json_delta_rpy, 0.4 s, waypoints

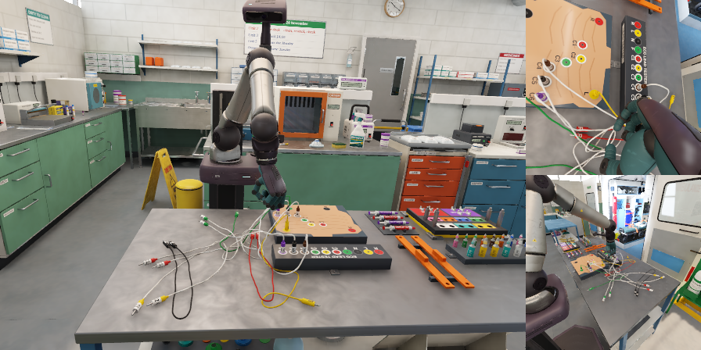R 499 126 134, -26 -41 -87, 46 74 -49, 12, tips 18 28 107, 17 66 108, 6 44 75, -10 40 66, -21 40 59. Base. Camera 1384 43 506, -95 9 -30, 7 100 5

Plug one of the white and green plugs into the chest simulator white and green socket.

{"arm": {"position": {"x": -64.2, "y": -73.1, "z": -8.8}, "rotation": {"roll": 12.0, "pitch": 15.2, "yaw": 25.6}, "index": {"index_x": 0.1, "index_y": 0.2, "index_z": 0.1}, "middle": {"middle_x": -0.1, "middle_y": 0.1, "middle_z": 0.2}, "ring": {"ring_x": 0.0, "ring_y": 0.0, "ring_z": 0.1}, "little": {"little_x": 0.5, "little_y": 0.0, "little_z": -0.7}}, "base": {"forward": 0.0, "left": -0.1, "turn_left": 0.0}}
